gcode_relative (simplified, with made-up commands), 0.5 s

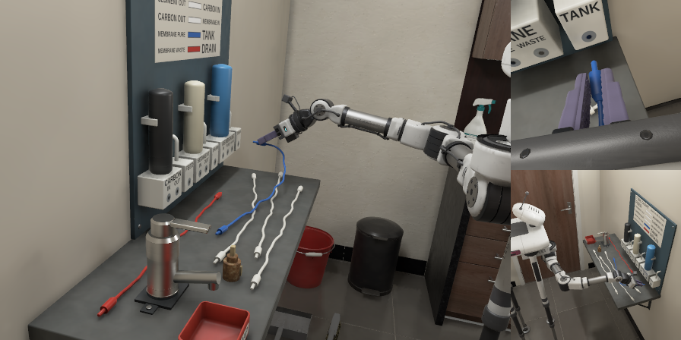R 797 -502 126, 82 -12 -56, -16 -99 -1, 13. Camera 569 839 466, 17 -93 -31, -98 -20 7

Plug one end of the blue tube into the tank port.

G91 G1 X23.4 Y-2.7 Z-4.2 A0.1 B-0.6 C4.2 S0.0
